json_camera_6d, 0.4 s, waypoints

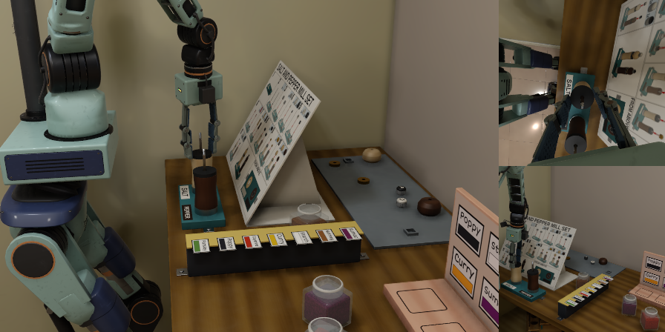R -118 -47 1402, -1 89 46, 86 -23 46, 51. Base. Camera 599, -1 -93 -36
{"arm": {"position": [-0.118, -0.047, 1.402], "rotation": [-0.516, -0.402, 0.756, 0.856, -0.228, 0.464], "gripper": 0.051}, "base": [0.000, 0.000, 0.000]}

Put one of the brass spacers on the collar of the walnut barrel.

{"arm": {"position": [-0.116, -0.048, 1.401], "rotation": [-0.516, -0.399, 0.758, 0.856, -0.229, 0.463], "gripper": 0.066}, "base": [0.000, 0.000, 0.000]}
